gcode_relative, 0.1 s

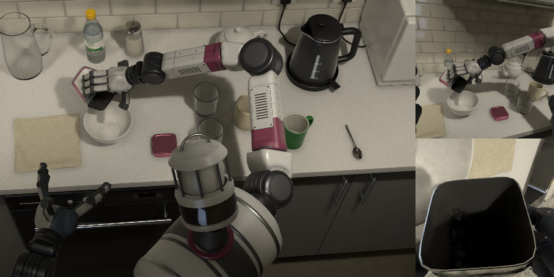R 707 -253 137, 67 41 -62, 29 62 72, 68, tips 0 -47 145, 23 39 147, 0 39 147, -23 39 147. L 403 92 385, 43 -90 -7, -90 -44 3, 126, tips 0 76 145, 23 -74 147, 0 -74 147, -23 -74 147. Camera -253 515 1695, 32 -46 -83, -77 -63 5

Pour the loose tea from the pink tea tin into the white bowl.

T1 G91 G1 X-0.8 Y2.0 Z-0.1 A-1.7 B-1.8 C1.6 S53.1
